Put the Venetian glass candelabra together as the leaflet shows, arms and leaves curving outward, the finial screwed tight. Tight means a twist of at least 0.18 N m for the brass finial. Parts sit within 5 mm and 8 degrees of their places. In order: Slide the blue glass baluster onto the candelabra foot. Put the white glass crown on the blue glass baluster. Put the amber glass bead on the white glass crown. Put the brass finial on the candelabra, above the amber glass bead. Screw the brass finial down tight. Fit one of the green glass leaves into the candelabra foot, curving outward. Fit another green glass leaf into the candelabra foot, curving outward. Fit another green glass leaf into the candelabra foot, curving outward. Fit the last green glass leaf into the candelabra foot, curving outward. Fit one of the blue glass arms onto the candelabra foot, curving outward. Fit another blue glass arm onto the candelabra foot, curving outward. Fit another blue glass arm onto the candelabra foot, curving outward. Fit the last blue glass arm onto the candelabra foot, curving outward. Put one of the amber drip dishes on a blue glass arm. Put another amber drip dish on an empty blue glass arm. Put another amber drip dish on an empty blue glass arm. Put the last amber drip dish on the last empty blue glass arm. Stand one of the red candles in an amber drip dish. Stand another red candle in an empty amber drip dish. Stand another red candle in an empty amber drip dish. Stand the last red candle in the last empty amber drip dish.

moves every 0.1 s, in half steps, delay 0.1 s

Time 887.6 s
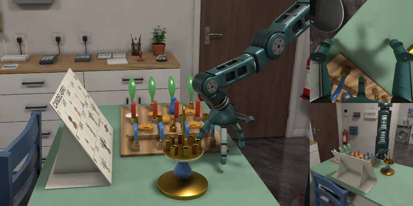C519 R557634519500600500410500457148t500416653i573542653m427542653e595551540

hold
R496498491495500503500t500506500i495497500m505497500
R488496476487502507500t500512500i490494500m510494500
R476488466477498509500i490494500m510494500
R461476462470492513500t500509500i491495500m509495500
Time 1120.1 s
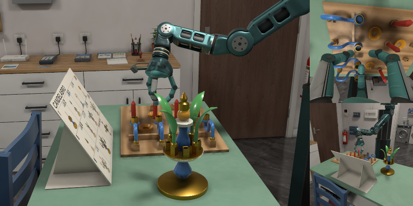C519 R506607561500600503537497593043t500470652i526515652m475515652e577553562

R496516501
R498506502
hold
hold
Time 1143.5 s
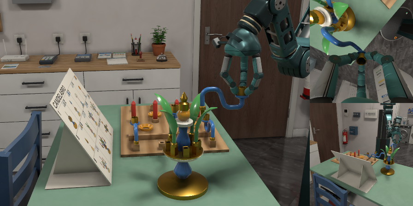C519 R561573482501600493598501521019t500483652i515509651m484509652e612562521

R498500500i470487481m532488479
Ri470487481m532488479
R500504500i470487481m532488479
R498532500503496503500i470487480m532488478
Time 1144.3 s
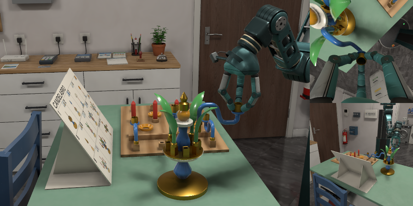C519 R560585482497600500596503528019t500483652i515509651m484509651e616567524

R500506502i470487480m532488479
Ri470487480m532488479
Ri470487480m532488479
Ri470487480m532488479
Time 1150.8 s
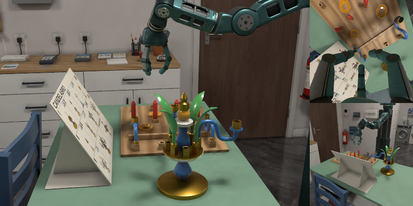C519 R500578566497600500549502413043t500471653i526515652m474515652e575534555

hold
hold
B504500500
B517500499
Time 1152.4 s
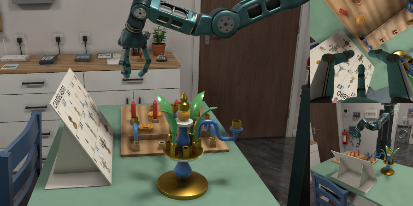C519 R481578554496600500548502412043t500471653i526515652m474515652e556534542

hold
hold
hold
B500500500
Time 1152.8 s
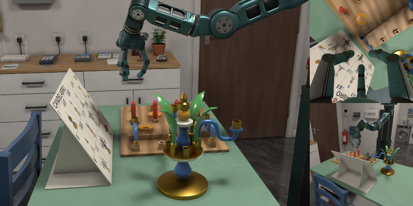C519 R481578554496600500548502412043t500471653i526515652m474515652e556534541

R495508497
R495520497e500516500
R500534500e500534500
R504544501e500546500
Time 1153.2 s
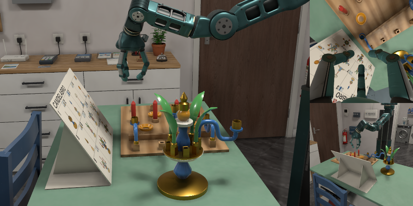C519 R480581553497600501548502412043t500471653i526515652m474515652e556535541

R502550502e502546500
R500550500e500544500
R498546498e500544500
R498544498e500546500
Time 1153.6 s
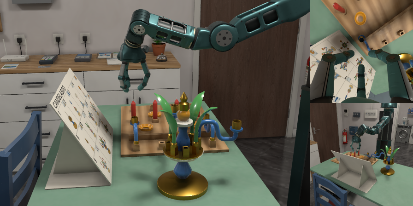C519 R481591553497600500548502412043t500471653i526515652m474515652e556545541

R500546500e500546500
R502544500e500544500
R502540500e500542500
R500540500e500542500
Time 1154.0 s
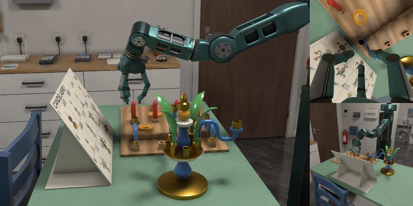C519 R481601553497600500548502412043t500471653i526515652m474515652e556554541

R500538500e500542500
R500532500e498540500
R500518500e498526500
hold
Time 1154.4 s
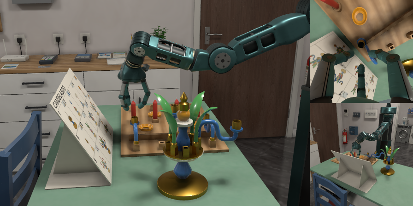C519 R481608553497600501548502412043t500471653i526515652m474515652e556563541

hold
hold
hold
R500504502
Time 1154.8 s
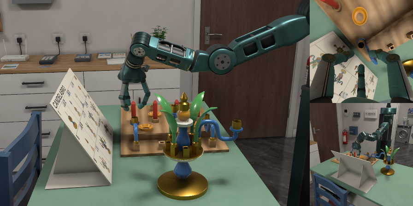C519 R481608553496600500548502412043t500471653i526515652m474515652e556564541

R505510513499506496500
R510516524499510494500
R510516524499510494500
R507516515
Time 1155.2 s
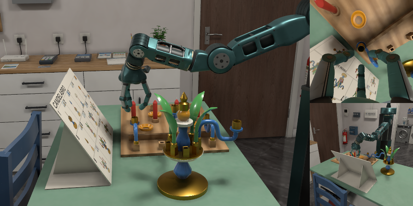C519 R482610557500600500544500410043t500471653i526515652m474515652e555563543

R503508505
hold
hold
hold
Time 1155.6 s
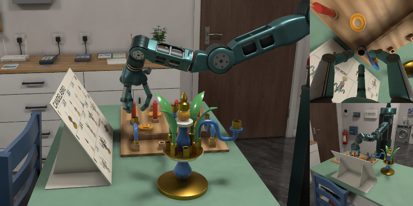C519 R482611558500600500543500410043t500471653i526515652m474515652e555563544

hold
R500518500
R500536500502500500500
R502546500
R500542498
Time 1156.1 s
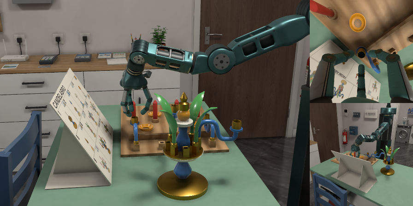C519 R483616558500600501543500410043t500471653i526515652m474515652e556564544

R500534500
R500524500
hold
R500504500
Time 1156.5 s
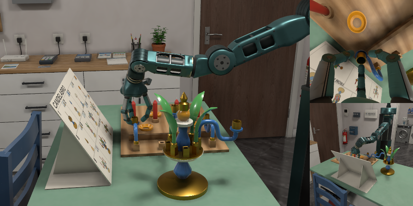C519 R483623558500600501543500410043t500471653i526515652m474515652e556565543

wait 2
Rt500503500i499499500m502499500
Rt500505500i497498500m504498500
Rt500505500
Rt500505500i497498500m504498500
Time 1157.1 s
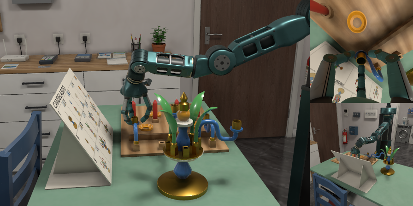C519 R483623558500600501543501410038t500474653i524514652m476514652e556565543

Rt500505500i497498500m504498500
Rt500505500i497498500m504498500
Rt500505500i497498500m504498500
Rt500505500i497498500m504498500
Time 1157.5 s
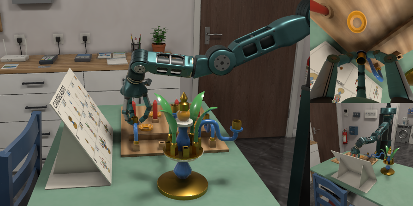C519 R483623558500600501543501410028t500480653i521512652m480511652e556565543

Rt500500499i497498500m504498500
Ri497498500m504498500
Rt500499500i497498501m500500499
Rt500505498i495497498m506497497
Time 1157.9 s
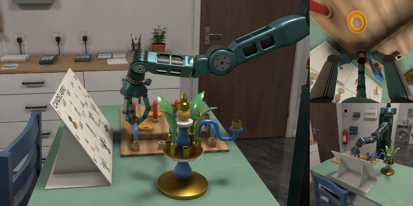C519 R483623558500600501543501410024t500480652i518511652m483510653e556565543

Rt500515494i484491491m517490490
Rt500519491i478488486m523487486
R500496500
R500482500
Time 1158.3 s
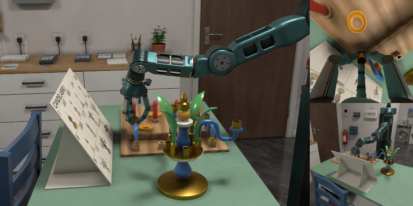C519 R483623558500600501543500410020t500482652i516509652m484509652e556565543

R500466500t500518490i479488486m523487485
R500456500t500520489i476486484m526485483
R500452498498500500500t500517492i480489488m522488487
R495444487494498501500t500519490i477487485m525486484
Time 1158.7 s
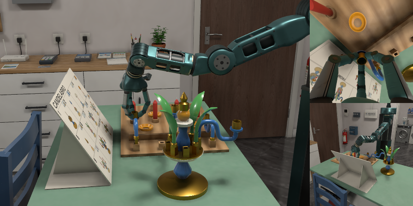C519 R482616558500600501543501410019t500483652i516509652m484509652e556564543

R492436473490496502500t500521488i474486482m527485481
R486424456486496503500t500523487i472484480m530483479
R483416442483498506500
R481412433480500511500m530483478
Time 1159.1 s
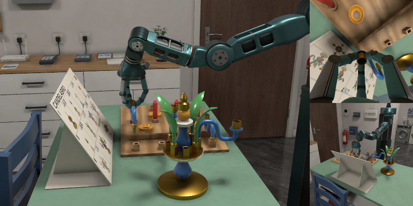C519 R480602551498600493545495411019t500483651i516509651m485509652e554560542

R483418426476502513500
R483420424474504514500
R484422421474506514500
R486424419474508514500
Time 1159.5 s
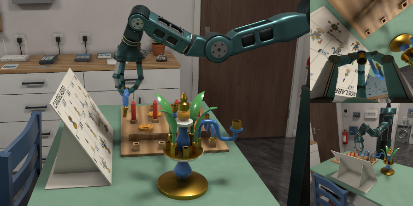C519 R476585535488597478544485412019t500483651i516509651m485509652e552553539

R487426417472510514500
R487426417470512513500
R491426416470512513500
R494428417470514511500
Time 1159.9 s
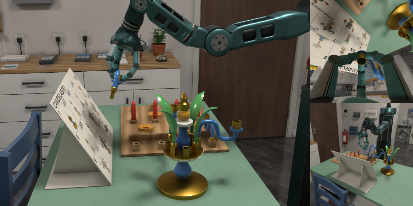C519 R473570518476589461540472412019t500483651i516509651m485509652e551547534

R496428417467516509500
R498426416467516509500
R500426418467516507500
R502428420466518505500i472485480m530484478
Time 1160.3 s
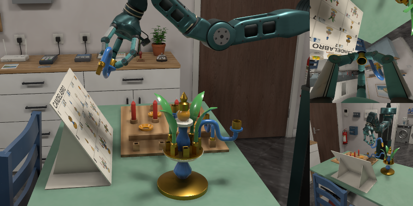C519 R472555500465577446533456416019t500483651i516509651m485509652e550541529

R505430423464518504500i472485480m530484478
R508432426466518504500i472485480m530484478
R509432428466520502500i472485480m530484478
R511436432465520500500i472485481m530484479
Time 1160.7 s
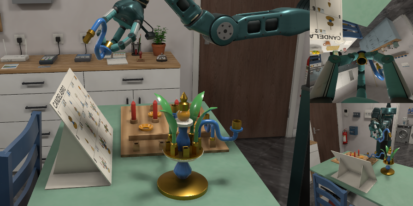C519 R472540484455561435523438425019t500483651i516509651m485509652e551537523

R512438434465520498500i472486481m530484479
R513442440466520495500t500523486i472486480m530484478
R516446443468520493500i472486480m530484478
R517448447467520491500i472486481m530484479
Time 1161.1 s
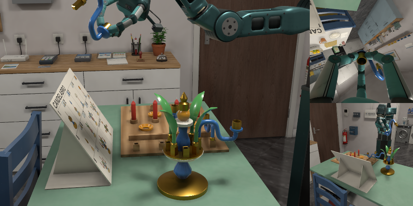C519 R474528470446546430512421440019t500483651i516509651m485509652e552533517

R517452449467520491500t500523487i472486481m530484478
R516454451469520489500i472486481m530484478
R516454453469520489500i472486481m531484478
R515458458469520489500i472486481m531485478
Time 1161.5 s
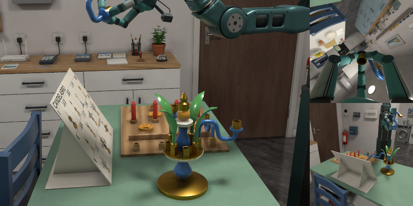C519 R477517460438534429498409458019t500483651i516509651m485509652e554530512

R517464459470520486500i472486481m531485478
R518468463470520484500i472486481m531485478
R519470465472520484500i472486481m531485478
R519476467473520481500i472486481m531485478
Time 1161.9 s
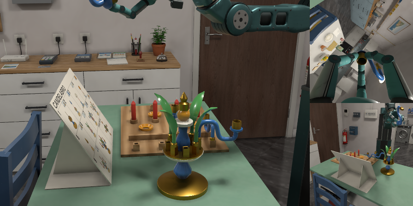C519 R480510452431526433483403480019t500483651i516509651m485509652e556527507

R521480467473518479500i472486481m531485478
R522486470474518477500i472486481m531485478
R523488472476520477500i472486481m531485478
R523494474478520476500i472487481m531485478
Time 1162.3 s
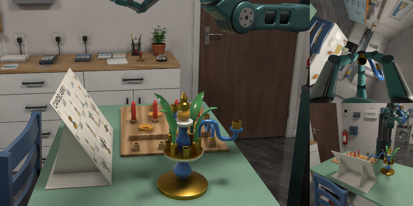C519 R484506445426525438467405501019t500483651i516509651m485509652e559525503

R525498474478520476500i472487481m531485478
R525502476480520474500i472487481m531485478
R525506476481518471500i472487481m531485478
R526512478483518471500i472487481m531485478
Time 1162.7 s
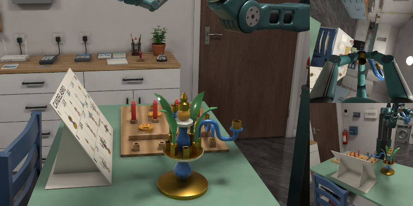C519 R489507440422530445452415520019t500483651i516509651m485509652e561524499

R528516479485520471500i472487481m531485478
R531520481487520470500i471487482m531485478
R531522481487518470500i471487482m531485478
R531526483489518470500i471487482m531485478
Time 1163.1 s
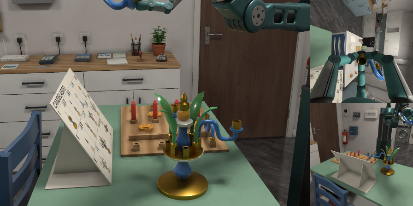C519 R495510436423542452440429536019t500483651i516509651m485509652e564524496

R533528484491518467500i471487481m531485478
R534532486493520467500i471487481m531485478
R536534486495520466500i471487481m531485478
R536538488497518468500i471487481m531485478
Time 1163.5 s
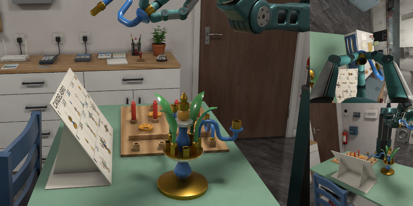C519 R502517433428556460431447550019t500483651i516509651m485509652e566524493

R537538490497518468500i471487481m531485478
R535542490498520466500i471487481m532486478
R535544492500520465500i471487481m532486478
R536546494503518467500i471487481m532486478
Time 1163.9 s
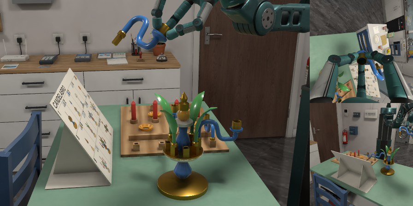C519 R510526431438572468428465560019t500483651i516509651m485509652e568525490

R538550496503518467500i471487481m532486478
R536552496503520469500i471488481m532486478
R534554496505522468500i471488481m532486478
R532558497505522468500i471488481m532486478
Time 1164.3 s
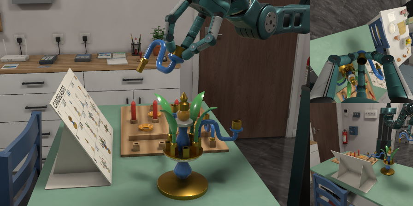C519 R517537430453585477431481570019t500483651i516509651m485509652e569527489

R531560499505520468500i471488481m532486477
R527568502507520468500i471488481m532486477
R522574507509522469500i471488481m532486477
R517584513509522469500i471488481m532486477
